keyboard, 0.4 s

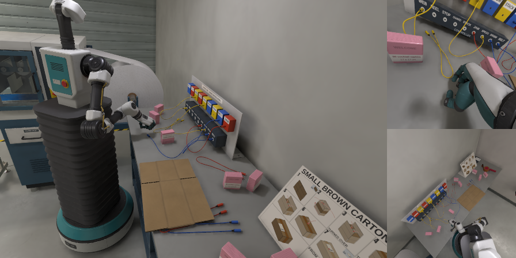R -255 729 1317, -3 97 26, 99 -2 16, 13, tips 17 27 106, 17 67 107, 7 43 74, -10 40 66, -21 39 60. Base. Camera 764, 4 47 88, 100 -9 0

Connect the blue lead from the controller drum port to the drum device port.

> d5 f3 s39 i3 e10 j1
